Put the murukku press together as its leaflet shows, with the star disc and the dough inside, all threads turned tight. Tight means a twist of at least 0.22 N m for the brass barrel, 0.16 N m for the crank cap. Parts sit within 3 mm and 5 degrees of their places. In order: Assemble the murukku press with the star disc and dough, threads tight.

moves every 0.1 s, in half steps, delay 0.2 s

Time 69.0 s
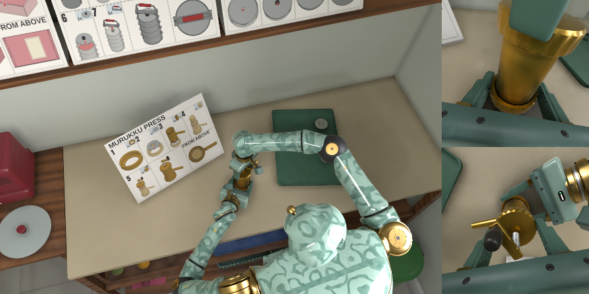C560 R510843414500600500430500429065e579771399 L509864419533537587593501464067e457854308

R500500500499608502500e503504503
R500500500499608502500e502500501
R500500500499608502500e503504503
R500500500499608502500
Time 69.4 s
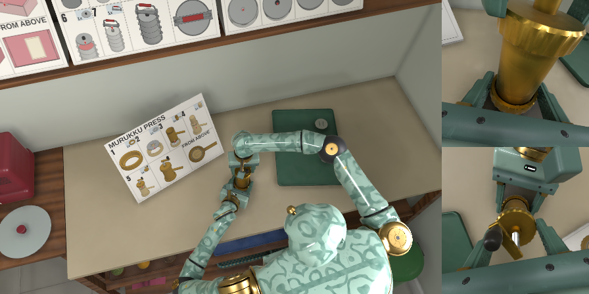C560 R510843414501600500400501509065e579771399 L509864419533537587593501464067e457854308

R500500500500608502500
R500500500500608502500
R500500500500602502500
R500500500500564502500
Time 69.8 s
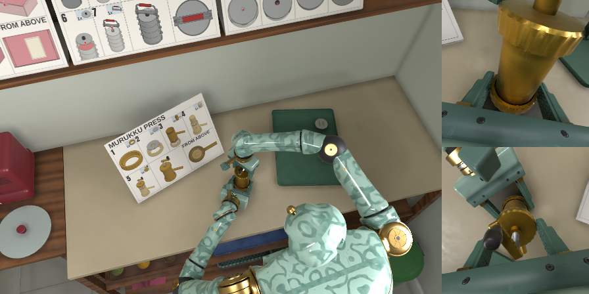C560 R510843414501600499429501571065e578770398 L509864419533537587593501464067e457854308

R500500500502524500500
hold
hold
R502496500502500501529
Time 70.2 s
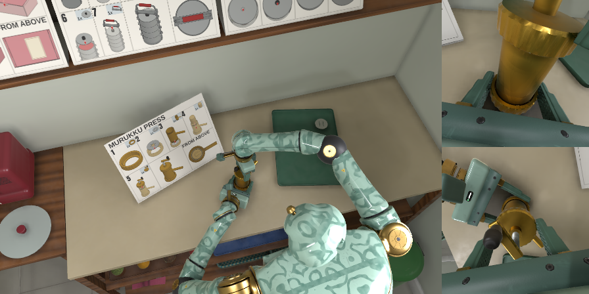C560 R510843414501600499462501592065e577767396 L509864419534537587593501464067e457854308

R502492500502492501500
R500492500502456500500
R500496498502416500500
R502498500502396500500
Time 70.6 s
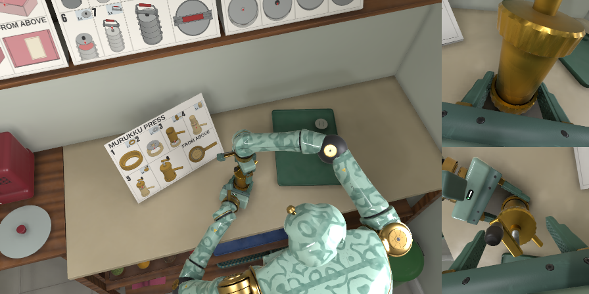C560 R510842414500600500450500587094e578767397 L509864419533537587593501464067e457854308

R502498500502392500500
R502498500502392500500
R502500500500392500500e507524511
R502500500500392500500
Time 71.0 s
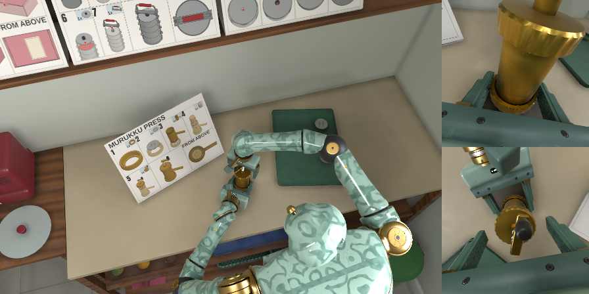C560 R510842414500600500407500537094e580771400 L509864419533537587593501464067e457854308

R500500498502392500500
R500500498502392500500
R502500500502392500500
R502500500502392500500
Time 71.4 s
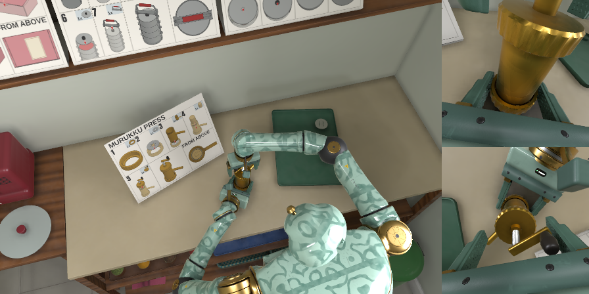C560 R510842414500600500413500451094e581779402 L509864419533537587593501464067e457854307

R501500498502392500500
R501500498502392500500
R501498498502392500500
R502498500502392500500
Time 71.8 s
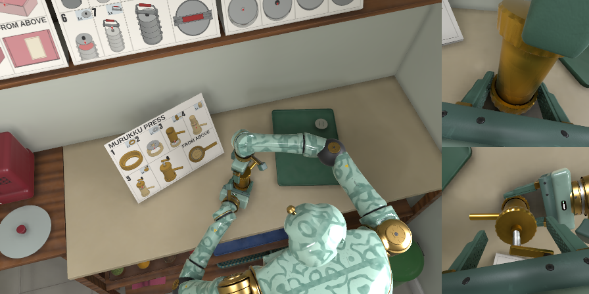C560 R510842414500600500464500407094e582784403 L509864419533537587593501464067e457854307

R500500498502392500500
R500500498502392500500
R501500498502392500500
R502500500502392500500
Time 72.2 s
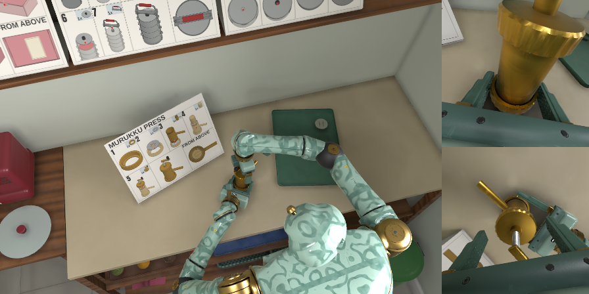C560 R510842414500600500541500409094e582790404 L509864419533537587593501464067e457854307

R501500498502392500500
R500500498502392500500
R500500498502392500500
R502500500502394500500
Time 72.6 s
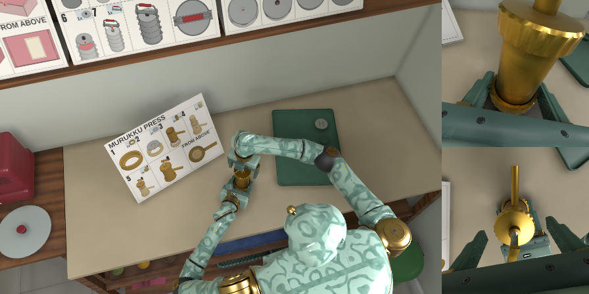C560 R510842414500600500594500465094e581796403 L509864419533537587593501464067e457854307

R502498500502392500500
R502498500502392500500
R501500498500392500500
R500502498500392500500
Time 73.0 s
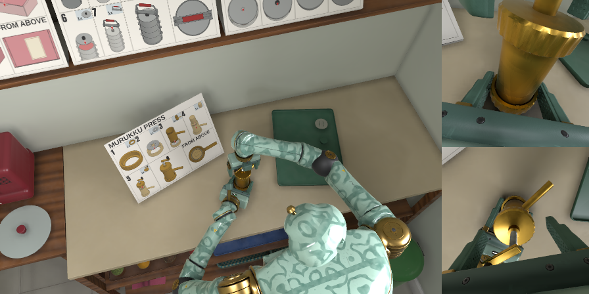C560 R510842414500600500586500550094e579802402 L509864419533537587593501464067e457854307

R500504500502392500500
R501502498502392500500e495516495
R501502498502392500500
R502502500500392500500
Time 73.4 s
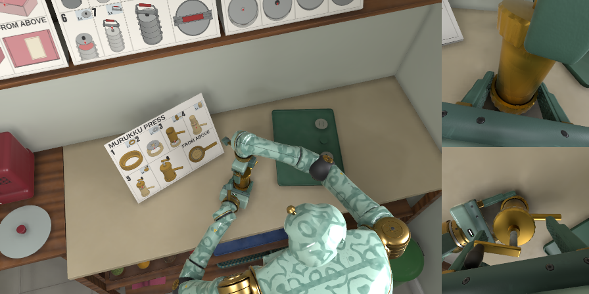C560 R510843414500600500525500597094e578807400 L509864419533537587593501464067e457854308

R500502498500400500500
R500500498500436500500
hold
R502500500
